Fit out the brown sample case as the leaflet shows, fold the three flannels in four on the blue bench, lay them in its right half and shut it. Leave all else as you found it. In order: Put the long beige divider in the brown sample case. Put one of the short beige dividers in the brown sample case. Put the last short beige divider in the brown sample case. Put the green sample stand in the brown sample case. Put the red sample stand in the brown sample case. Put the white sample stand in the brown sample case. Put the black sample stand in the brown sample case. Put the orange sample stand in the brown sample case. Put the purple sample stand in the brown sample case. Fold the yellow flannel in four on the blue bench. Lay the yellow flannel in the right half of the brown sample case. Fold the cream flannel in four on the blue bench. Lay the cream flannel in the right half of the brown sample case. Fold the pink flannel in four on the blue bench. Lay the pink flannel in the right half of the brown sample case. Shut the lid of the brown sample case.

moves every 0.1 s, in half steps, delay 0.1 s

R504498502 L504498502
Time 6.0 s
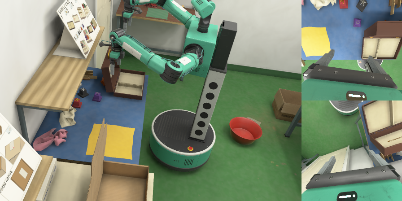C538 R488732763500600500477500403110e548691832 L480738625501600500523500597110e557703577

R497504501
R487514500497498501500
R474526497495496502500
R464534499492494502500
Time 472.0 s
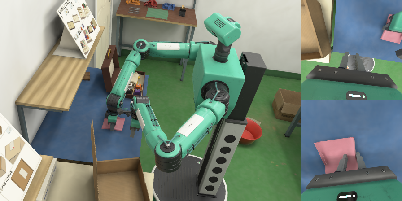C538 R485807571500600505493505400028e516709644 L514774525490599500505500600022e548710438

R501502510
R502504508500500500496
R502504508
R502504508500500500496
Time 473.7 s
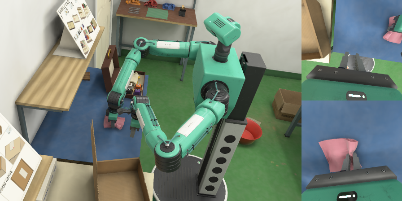C538 R485805574500600506493506400009e516707648 L513774526490599500505500600022e548710438

R507444522
R509442525500500500497
R510442528
R509442530
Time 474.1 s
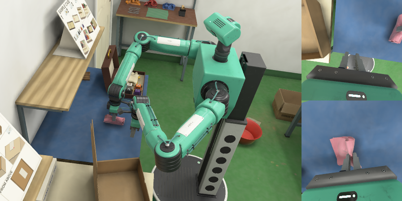C538 R486794579501600505493505400007e517700654 L514774526490599500505500600022e548710438

R509444534
R511446535
R512448536
R511450538
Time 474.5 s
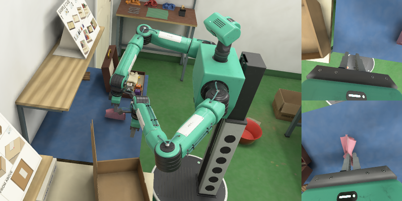C538 R488781586501600505493505400007e519690665 L514774526490599500505500600022e548710438

R513450539e514466537
R513452539500498500500e516468538
R513456539e517470536
R513460539
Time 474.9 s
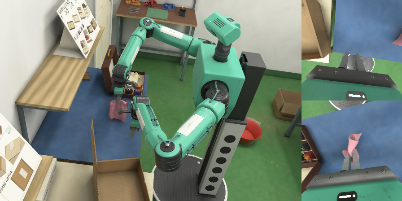C538 R490772593500600505494505400007e521684672 L514774526490599500505500600022e548710438

R510466533
R508476523
R506488514
hold
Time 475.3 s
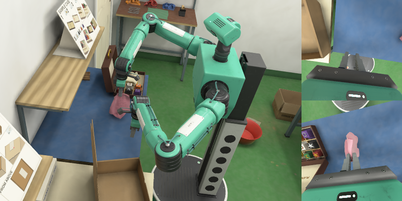C538 R492765600500600505494505400007e525680678 L514774526490599500505500600022e549710438

R502498501
hold
hold
hold
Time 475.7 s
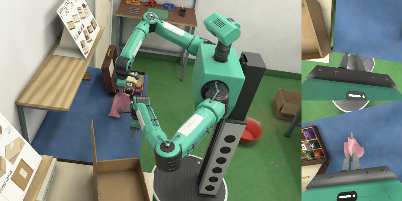C538 R492765600501600505494505400007e525679679 L514774526490599500505500600022e549710438

hold
hold
hold
hold
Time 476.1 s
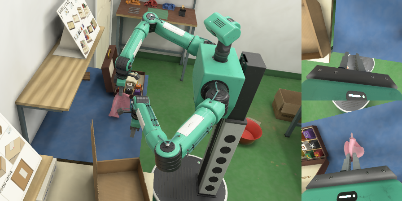C538 R492765600501600505494505400007e525679679 L514774526490599500505500600022e548710438

hold
hold
hold
hold
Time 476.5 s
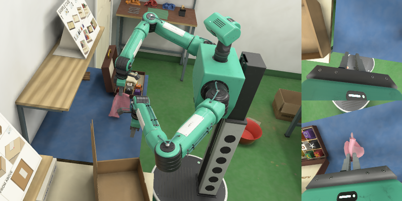C538 R492765600501600505494505400007e525679679 L514774526490599500505500600022e548710438

hold
hold
hold
hold
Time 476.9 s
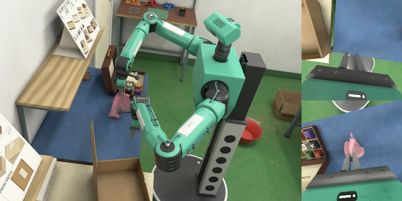C538 R492765600501600505494505400007e525679679 L514774526490599500505500600022e548710438

hold
hold
hold
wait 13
R500490500 L498496504500500504500
